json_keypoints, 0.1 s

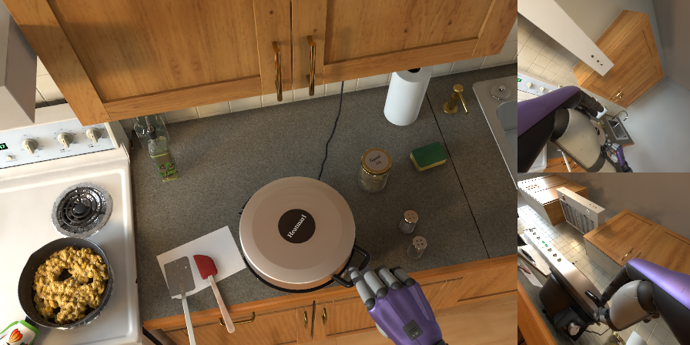R 760 -803 133, 84 23 -49, 39 37 84, 0, tips 27 67 218, 28 102 220, 11 76 118, -17 71 105, -37 71 95. L 582 14 671, -24 -96 -17, -97 23 4, 168, tips 26 18 216, 37 -182 218, 7 -183 219, -22 -184 213, -49 -181 180. Camera 359 -567 1533, 48 -2 -88, -16 -98 -7
{"right": {"points": [659.2, -830.9, 192.3, 755.7, -806.5, 124.5, 763.6, -799.1, 141.4], "thumb": [26.5, 66.8, 217.7], "index": [28.3, 101.8, 219.5], "middle": [11.3, 76.0, 118.0], "ring": [-16.7, 71.0, 104.7], "little": [-36.9, 71.0, 94.5]}, "left": {"points": [610.5, 129.2, 691.2, 490.7, 36.4, 674.6, 673.3, -7.7, 667.6], "thumb": [26.2, 18.5, 216.2], "index": [36.9, -182.3, 218.3], "middle": [7.0, -182.9, 219.3], "ring": [-21.9, -184.0, 212.7], "little": [-49.1, -180.7, 180.0]}}

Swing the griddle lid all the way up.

{"right": {"points": [660.3, -830.0, 209.9, 756.8, -805.6, 142.3, 764.7, -798.2, 159.1], "thumb": [27.7, 84.5, 212.1], "index": [30.7, 84.8, 213.8], "middle": [11.4, 76.0, 112.9], "ring": [-17.8, 72.0, 100.1], "little": [-36.9, 72.1, 90.5]}, "left": {"points": [610.2, 129.3, 691.3, 490.4, 36.5, 674.6, 673.0, -7.5, 667.7]}}
